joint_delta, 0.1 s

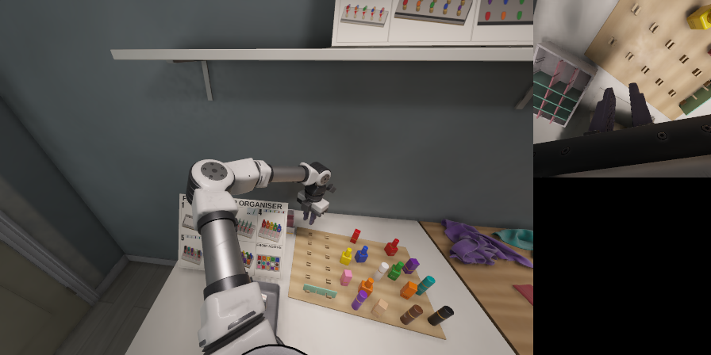R joints -33 107 106 95 74 73 -12, 768 -111 159, 0 0 -100, -71 -70 0, 20. Torso joints 682. Base. Camera 258 9 711, 82 8 -57, 10 -99 0

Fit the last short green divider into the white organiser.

R476510488578512490534500 B500500500
